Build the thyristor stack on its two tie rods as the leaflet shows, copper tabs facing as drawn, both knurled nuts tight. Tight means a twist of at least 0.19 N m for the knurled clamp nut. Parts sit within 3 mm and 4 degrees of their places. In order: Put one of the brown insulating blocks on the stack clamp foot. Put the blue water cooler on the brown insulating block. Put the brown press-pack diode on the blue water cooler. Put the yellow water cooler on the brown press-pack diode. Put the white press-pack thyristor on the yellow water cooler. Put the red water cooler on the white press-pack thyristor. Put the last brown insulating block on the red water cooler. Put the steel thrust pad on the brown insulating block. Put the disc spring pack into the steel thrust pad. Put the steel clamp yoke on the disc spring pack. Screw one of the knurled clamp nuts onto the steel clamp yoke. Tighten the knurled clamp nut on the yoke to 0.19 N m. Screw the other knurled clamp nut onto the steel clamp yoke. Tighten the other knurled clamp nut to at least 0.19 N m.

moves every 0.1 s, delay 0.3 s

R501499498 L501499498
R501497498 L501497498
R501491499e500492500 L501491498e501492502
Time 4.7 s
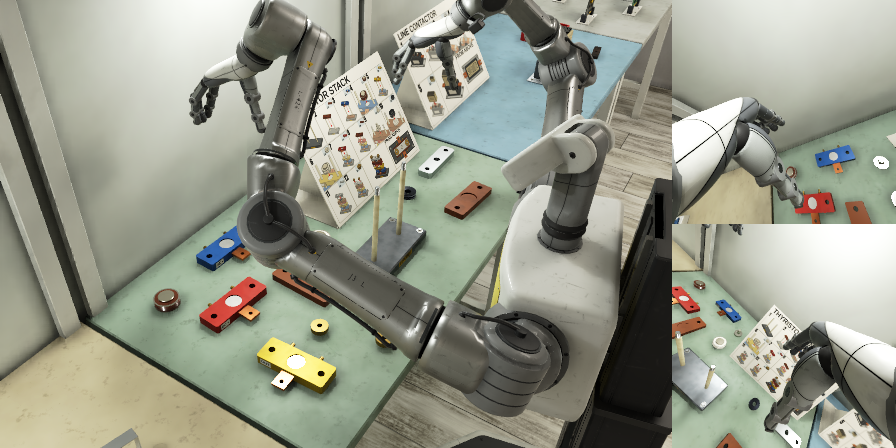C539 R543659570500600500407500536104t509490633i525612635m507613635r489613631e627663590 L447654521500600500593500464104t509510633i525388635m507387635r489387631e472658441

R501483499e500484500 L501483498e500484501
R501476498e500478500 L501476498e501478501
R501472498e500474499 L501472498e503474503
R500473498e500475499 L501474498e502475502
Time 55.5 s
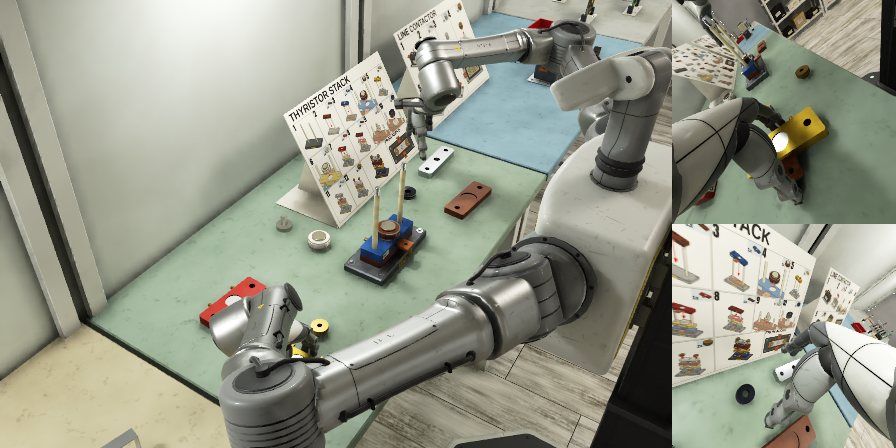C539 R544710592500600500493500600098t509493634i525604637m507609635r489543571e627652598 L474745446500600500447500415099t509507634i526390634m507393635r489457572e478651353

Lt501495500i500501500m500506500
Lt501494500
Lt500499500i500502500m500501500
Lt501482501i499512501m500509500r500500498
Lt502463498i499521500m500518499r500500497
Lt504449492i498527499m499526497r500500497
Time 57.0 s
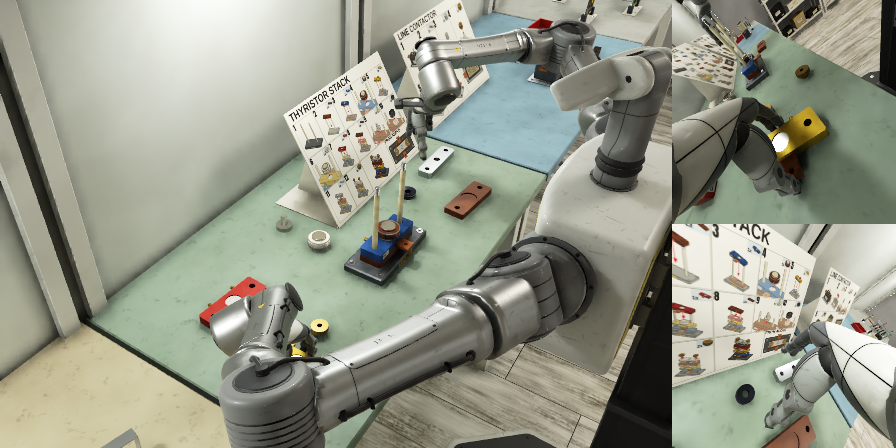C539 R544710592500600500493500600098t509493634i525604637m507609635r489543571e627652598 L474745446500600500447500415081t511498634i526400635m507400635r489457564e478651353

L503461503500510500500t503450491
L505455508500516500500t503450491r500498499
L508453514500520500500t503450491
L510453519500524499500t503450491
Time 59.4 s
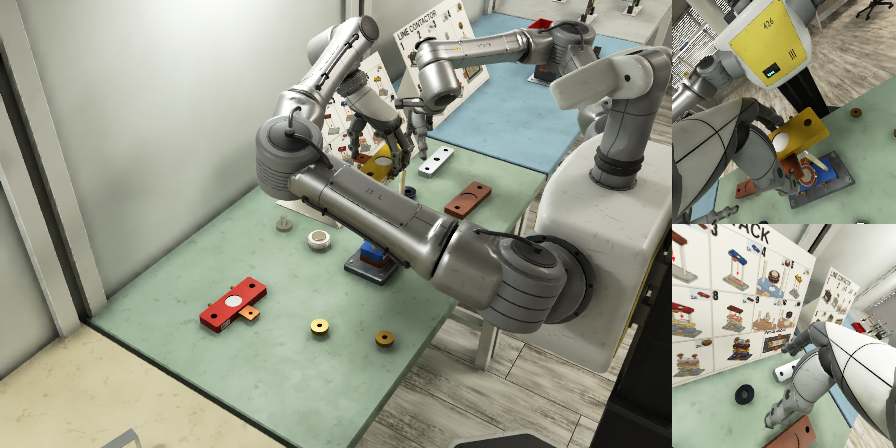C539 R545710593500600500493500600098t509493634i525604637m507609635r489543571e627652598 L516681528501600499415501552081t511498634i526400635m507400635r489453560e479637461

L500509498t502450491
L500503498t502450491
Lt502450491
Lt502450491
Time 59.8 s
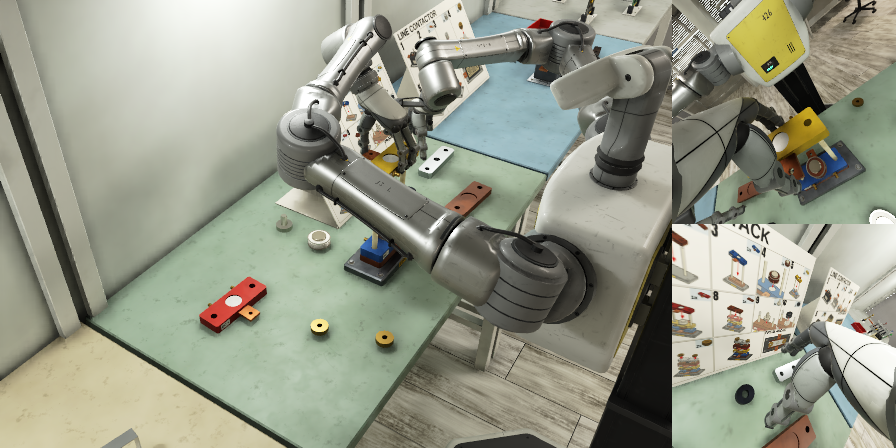C539 R544710593500600500493500600098t509493634i525604637m507609635r489543571e627652598 L519686535500600499418500557081t511498634i526400635m507400635r489453560e484640469

Lt502450491
L501499499t502450491
L502501500t502450491
L502503500500499499500t502450491
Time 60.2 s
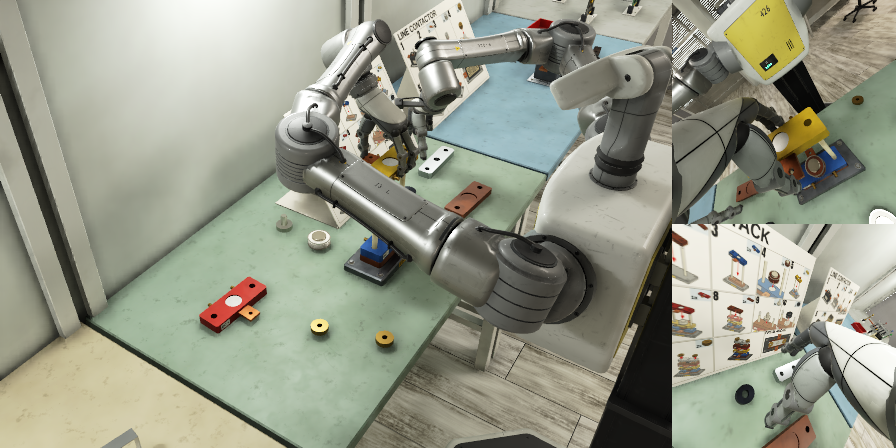C539 R545710593500600500493500600098t509493634i525604637m507609635r489543571e627652598 L520687535500600500418500557081t511498634i526400635m507400635r489453560e484641469

L502505499t502450491
L501506498t502450491
L501506498t502450491
L501504498t502450491
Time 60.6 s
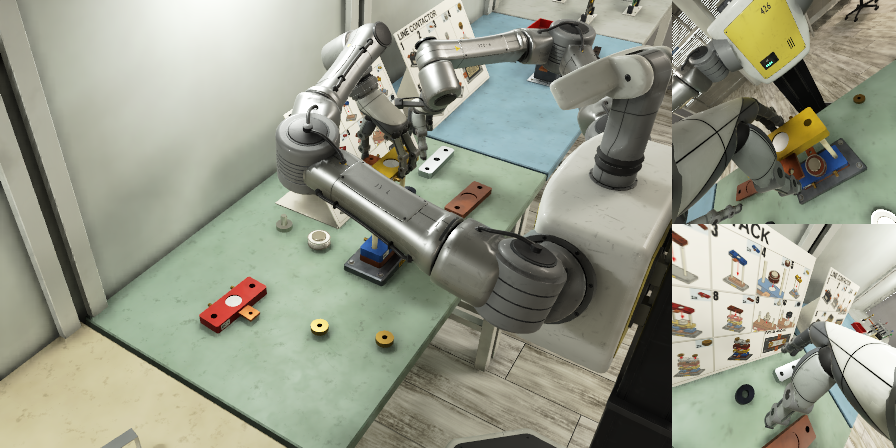C539 R545710593500600500493500600098t509493634i525604637m507609635r489543571e627652598 L520689536500600500417500556081t511498634i526400635m507400635r489453560e484642469

Lt502450491
Lt502450491
Lt502450491
Lt502450491
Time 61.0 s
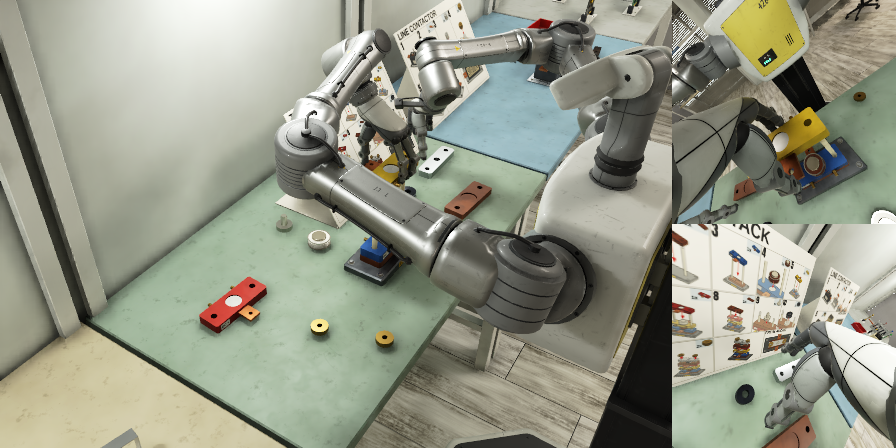C539 R544710593500600500493500600098t509493634i525604637m507609635r489543571e627652598 L520692535500600500417500556081t511498634i526400635m507400635r489453560e484644469

L500501499t502450491
L500505499t502450491
L501513498t502450491e501506503
L501523498t502450491e500512502
L500533498t502450491e499521501
L500540498t502450491e500524503
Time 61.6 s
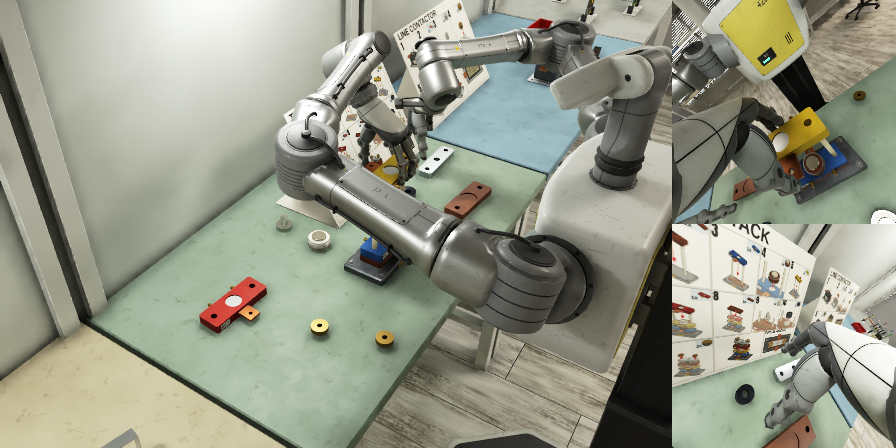C539 R545710593500600500493500600098t509493634i525604637m507609635r489543571e627652598 L520694536500600500417500556081t511498634i526400635m507400635r489453560e484645469

L500541498t502450491
L500537498t502450491
L501530498t502450491
L501521498t502450491
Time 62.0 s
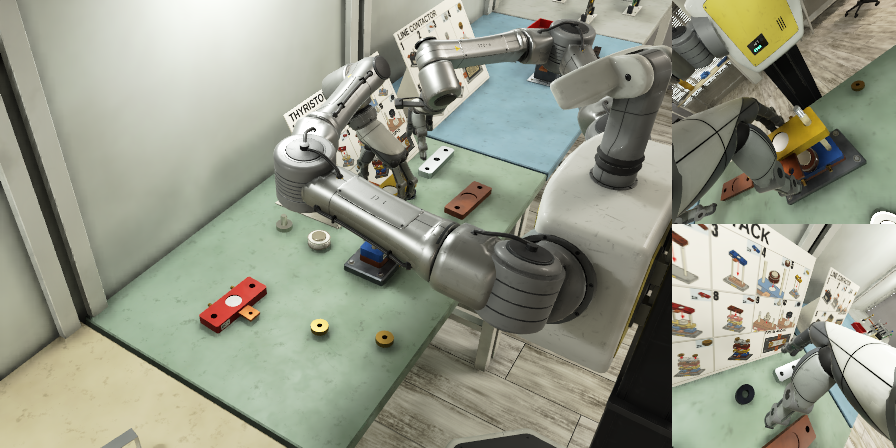C539 R544710592500600500493500600098t509493634i525604637m507609635r489543571e627652598 L520708535501600500417501556081t511498634i526400635m507400635r489453560e483652469

L500512499t502450491
L500506498t502450491
L500502498t501450491
Lt501450491
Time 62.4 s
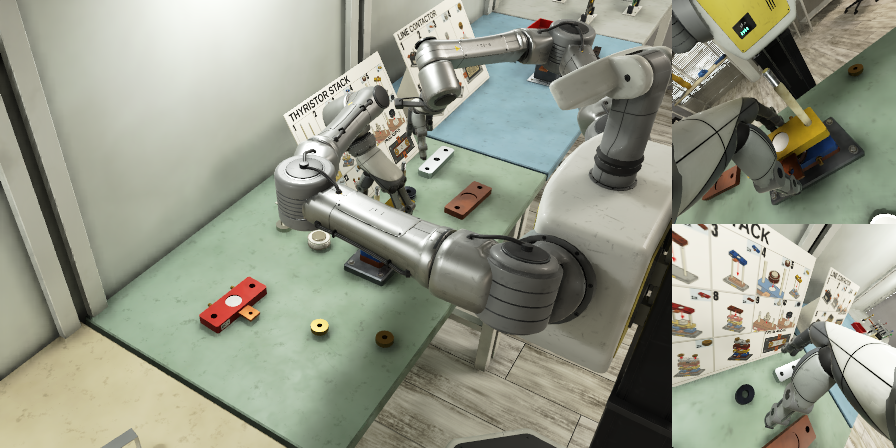C539 R544710593500600500493500600098t509493634i525604637m507609635r489543571e627652598 L520723535501600500417501556081t511498634i526400635m507400635r489453560e483662469

Lt501450491
Lt501450491
Lt501450491
Rt501504500m500496500 L501500499t500474499i499514500m500513499
Rt501505500i500501498m500495500 L501499499t500501500i500501500m500501500
Rt501505500i500498498m500495500 L500498498i500499500m500499500
Rt501505500i500495498m500495500
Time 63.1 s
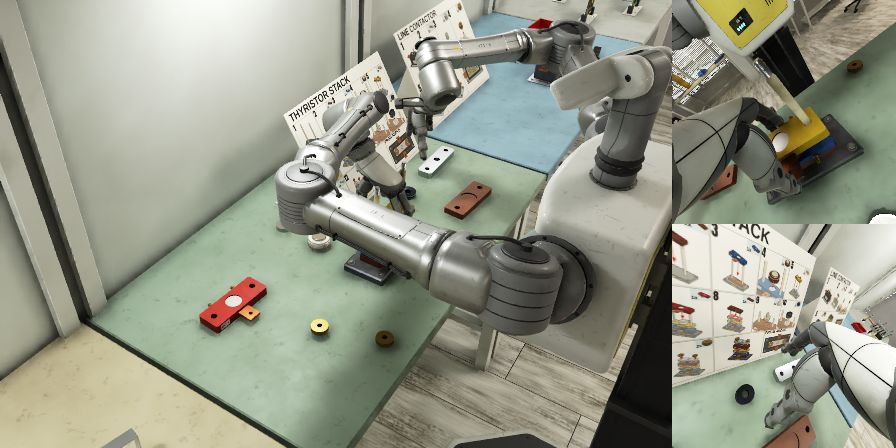C539 R545710593500600500493500600098t509493634i525604637m507609635r489543571e627652598 L520725535501600500417500556081t511498634i526400635m507400635r489453560e483663469

Rt501505500i500499499m500495500 L500495499t500499500i500499500m500499500e502494503
Ri500498500 L500490499t500499500i500499500m500499500e502492503
Rt500508501i500495501m500496500r500500499 L501481498t499504500i500495500m500495500
Rt500500501i500498500m500499500r500500501 L501470498t499507500i499493500m500491500r500502505
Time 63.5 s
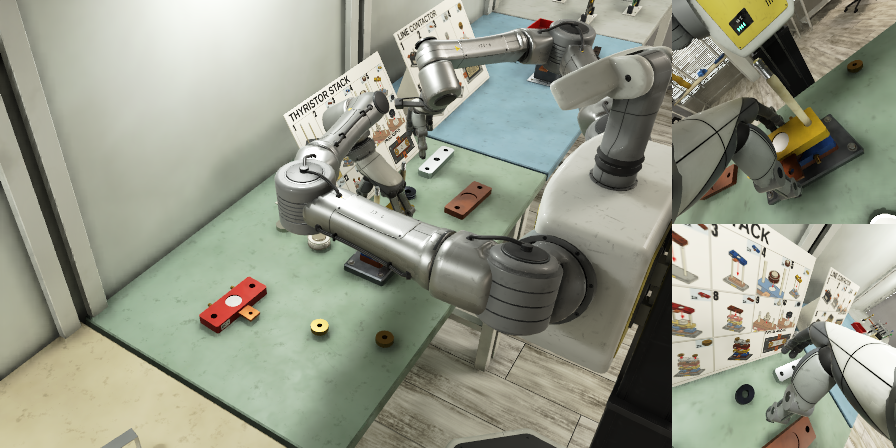C539 R544710593500600500493500600086t510500634i525601635m507603635r489543571e627652598 L520725535501600500417501556086t510501634i526399635m507398635r489453560e483663469

Rt500499500 L500459498t499509499i499491500m500490500r500503507
Rr500500501 L500448499t499507499i499497500r500502508e503469502
L500447499i500497500r500501506
L499452498500499501500t500501500r500500504
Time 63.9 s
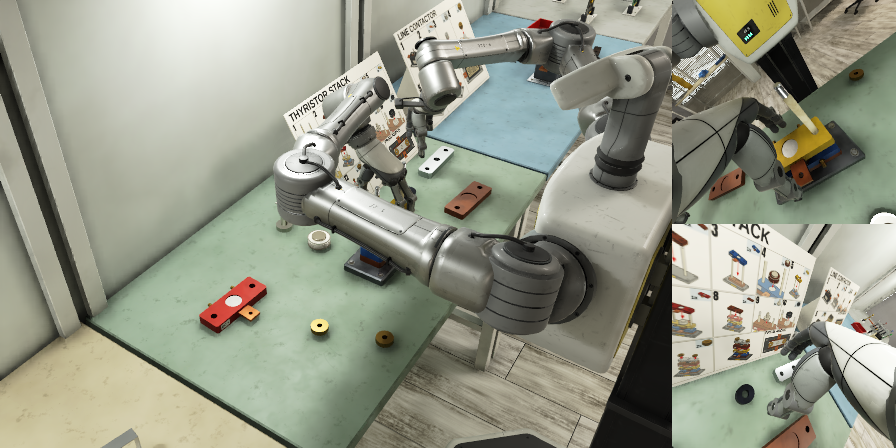C539 R545710592500600500493500600078t511505635i525598636m507599635r489543571e627652598 L520715535501600500417500556098t509506634i526392635m507391635r489455563e483658469

L494463498500496500500
L486472498500491500500
L477480498500485500500r500500501
L469487496499479500500e488493481
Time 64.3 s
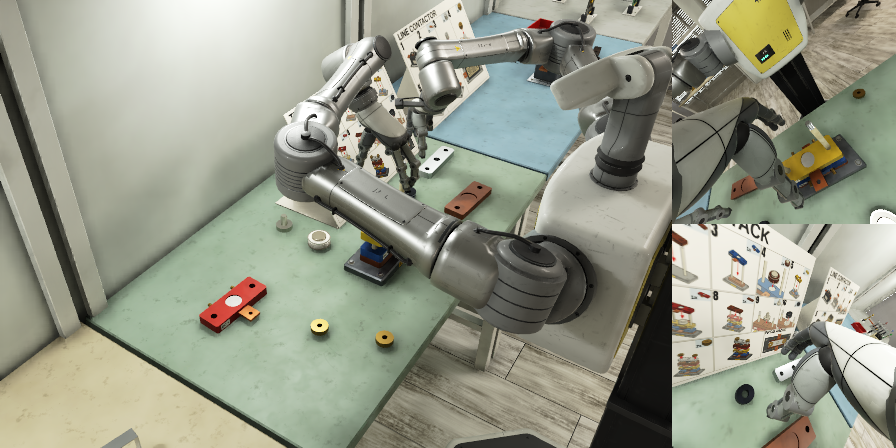C539 R545710593500600500493500600081t511502634i525600635m507599635r489543572e627652598 L520693535500600501417499555104t509511633i526387635m507387635r489456570e483645468

L463493494500474500500e484494476
L461499493500472500500e483497471
L461502491500470500500
L462505490501469500500
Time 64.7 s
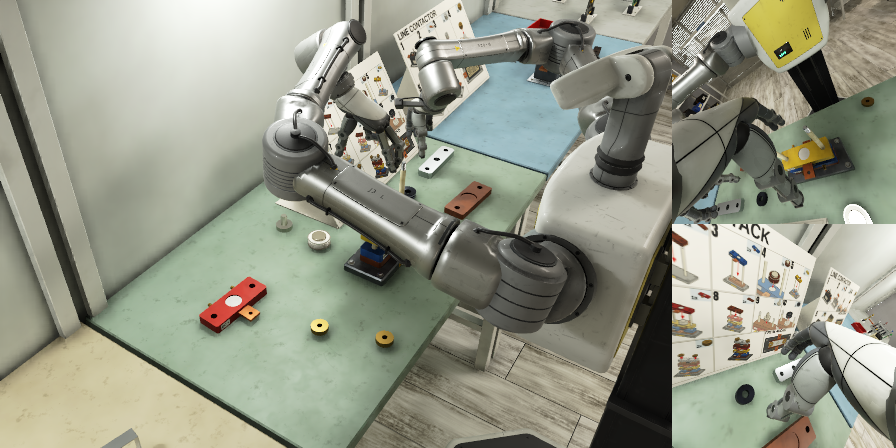C539 R544710593500600500493500600081t511502634i525600635m507599635r489543572e627652598 L508686535500600500405500532104t509510633i526387635m507387635r489456571e480640462

R498498497500501500500 L463508488501468500500
R495496493500503500500 L464510487501468500500e484502463
R487497487500506500500e475501500 L465511486501468500500e487499461
R478501480500509500500e458497497 L467512485501468500500e489499461
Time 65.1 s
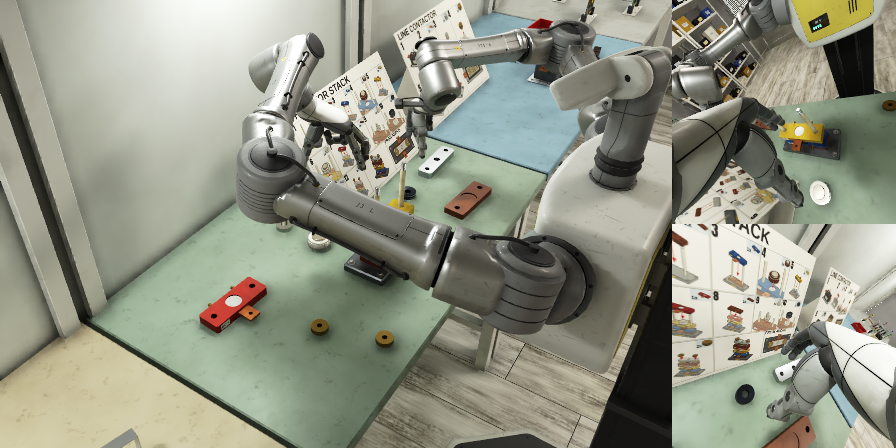C539 R544710592500600500493500600081t511502634i525600635m507599635r489543572e627652598 L491688532500600500401500485104t509510633i526387635m507387635r489456571e471640448

R469504472500513500500e442492493 L468514483501468500500e491499461
R461507465500516500500e429486486 L469515482501468501500e493498463
R457510462500518500500e424482478 L471516481501468501500e496495463
R457511462500518500500e425481470 L474517480501468500500e498493466
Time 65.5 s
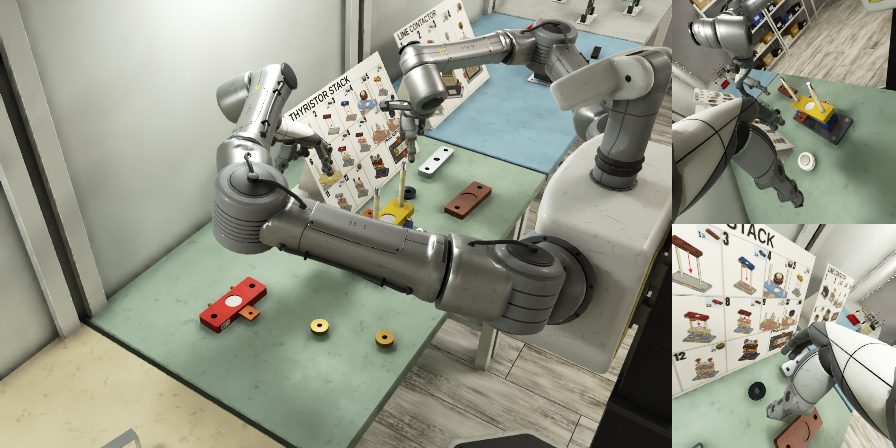C539 R537711586499600500504500600081t511502634i525600635m507599635r489543572e617652598 L476693526500600500420500440104t509510633i526387635m507387635r489456571e465639430

R458511462500518500500e428481463 L476518479500467500500
R458512462500518500500e432484457 L477519479500467501500
R458514462500518500500e436490452 L478520478500467502500
R458515463500518500500e442496449 L480521477501467501500
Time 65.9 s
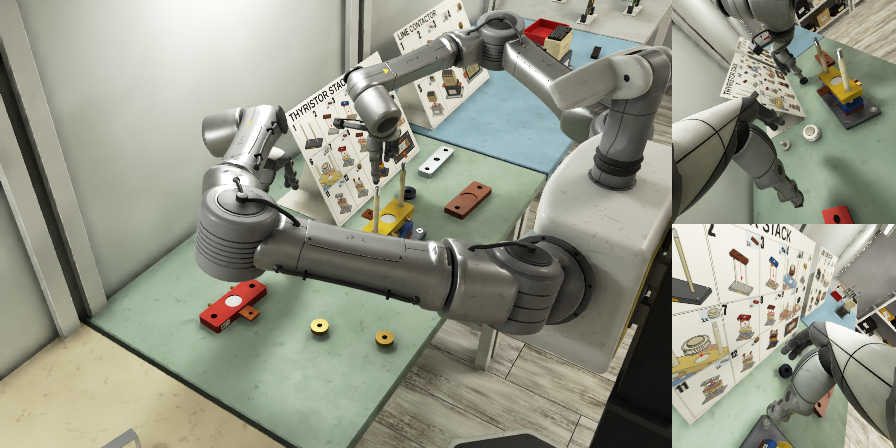C539 R518716570500600500531500595081t511502634i525600635m507599635r489543572e586644589 L463701518501600499458500409104t509510633i526387635m507387635r489456571e463636413

R459515464500518501500e449508450 L483522476501468501500e500506479
R460515465500517501500e458521454 L486523476500469501500
R467516471500514501500 L488525475500469501500
R476517478499510501500 L489526474500468501500
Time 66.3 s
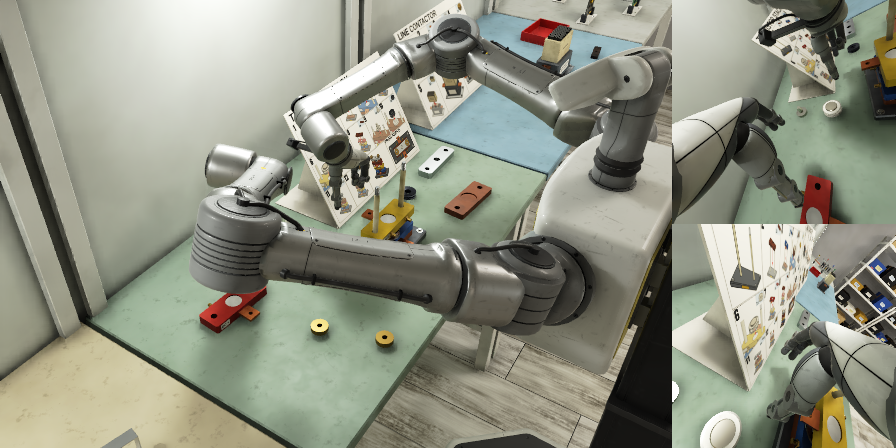C539 R499722554501600500557499582081t511502634i525600635m507599635r489543572e558639568 L453710508501600500508499400104t509510633i526387635m507387635r489456571e465631401

R486516487499506501500 L491527474500469501500
R496514495500503501500 L494528475500471501500
R501510500 L496528478500476501500
L498527483500483501500
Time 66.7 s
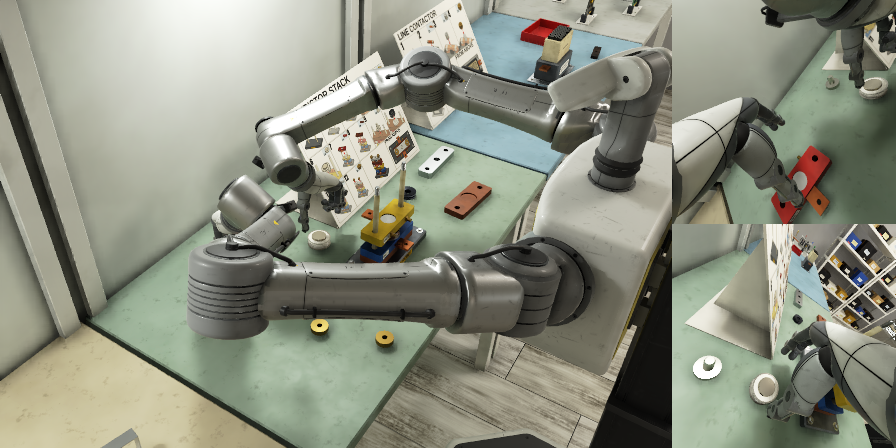C539 R485729541501600500572499569081t511502634i525600635m507599635r489543572e542648550 L446721497501600500553499415104t509510633i526387635m507387635r489456571e464640391

L500524490499490501500e498517504
L501518496e498511506
R502500501 L502510499500499500500e499506505
L502503500e499503501
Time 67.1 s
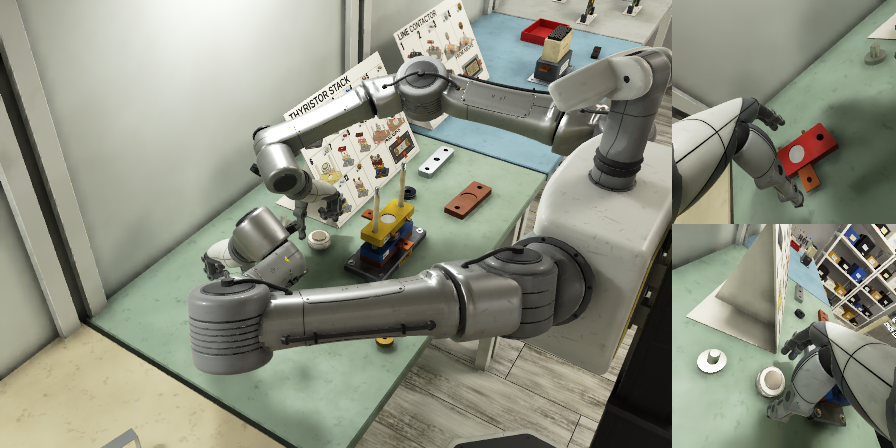C539 R484733541500600501573499568081t511502634i525600635m507599635r489543572e541652548 L444733488500600500577500437104t509510633i526387635m507387635r489456571e463652387

hold
hold
hold
R502499500
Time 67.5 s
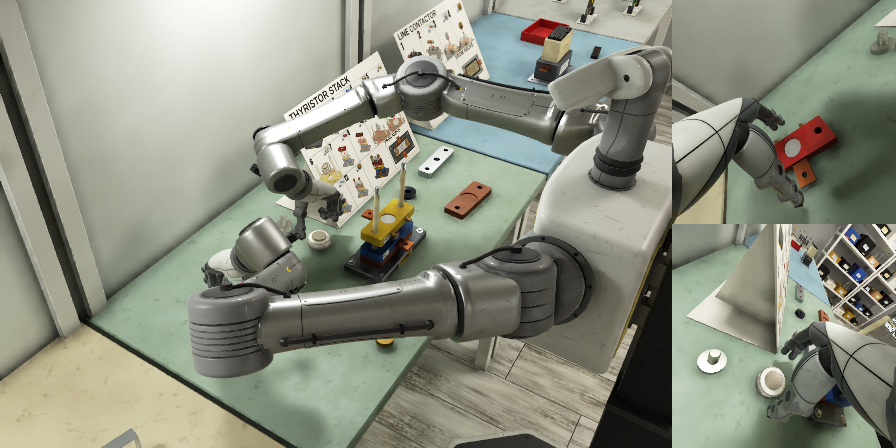C539 R484733541500600500573500568081t511502634i525600635m507599635r489543572e541652548 L444737487500600500579500438104t509510633i526387635m507387635r489456571e463654387

hold
L502499502
hold
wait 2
R502503501t501503500i500496500m500497500
